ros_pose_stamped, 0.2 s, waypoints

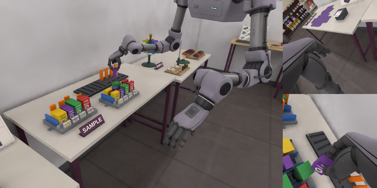R 430 -403 198, -6 -7 -100, 83 -56 -1, 18, tips 15 29 124, 22 62 125, 5 61 125, -12 42 56, -28 39 52. L 487 386 220, 0 0 -100, -100 0 0, 96, tips 15 12 123, 26 -105 124, 5 -106 125, -16 -106 122, -40 -102 103. Base. Camera 863 748 660, -44 -76 -47, -88 48 4
right_pose: {position: {x: 0.4304, y: -0.4025, z: 0.1982}, orientation: {x: 0.881, y: 0.470, z: -0.042, w: 0.020}}
right_gripper: {position: 0.0179}
right_thumb: {thumb_x: 0.0152, thumb_y: 0.0288, thumb_z: 0.1238}
right_index: {index_x: 0.0218, index_y: 0.0619, index_z: 0.1252}
right_middle: {middle_x: 0.0050, middle_y: 0.0614, middle_z: 0.1251}
right_ring: {ring_x: -0.0117, ring_y: 0.0419, ring_z: 0.0557}
right_little: {little_x: -0.0276, little_y: 0.0395, little_z: 0.0515}
left_pose: {position: {x: 0.4872, y: 0.3865, z: 0.2198}, orientation: {x: -0.707, y: 0.707, z: 0.000, w: 0.001}}
left_gripper: {position: 0.0960}
left_thumb: {thumb_x: 0.0150, thumb_y: 0.0120, thumb_z: 0.1231}
left_index: {index_x: 0.0259, index_y: -0.1054, index_z: 0.1244}
left_middle: {middle_x: 0.0050, middle_y: -0.1062, middle_z: 0.1253}
left_ring: {ring_x: -0.0161, ring_y: -0.1063, ring_z: 0.1217}
left_little: {little_x: -0.0397, little_y: -0.1020, little_z: 0.1032}
base: {forward: 0.0000, left: 0.0000, turn_left: 0.000}

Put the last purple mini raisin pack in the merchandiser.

right_pose: {position: {x: 0.4738, y: -0.3791, z: 0.1875}, orientation: {x: 0.948, y: 0.313, z: -0.052, w: 0.018}}
right_gripper: {position: 0.0033}
right_thumb: {thumb_x: 0.0161, thumb_y: 0.0394, thumb_z: 0.1212}
right_index: {index_x: 0.0214, index_y: 0.0563, index_z: 0.1234}
right_middle: {middle_x: 0.0050, middle_y: 0.0570, middle_z: 0.1231}
right_ring: {ring_x: -0.0116, ring_y: 0.0419, ring_z: 0.0557}
right_little: {little_x: -0.0273, little_y: 0.0392, little_z: 0.0523}
left_pose: {position: {x: 0.4871, y: 0.3862, z: 0.2197}, orientation: {x: -0.707, y: 0.707, z: 0.000, w: 0.000}}
base: {forward: 0.0001, left: -0.0001, turn_left: 0.000}
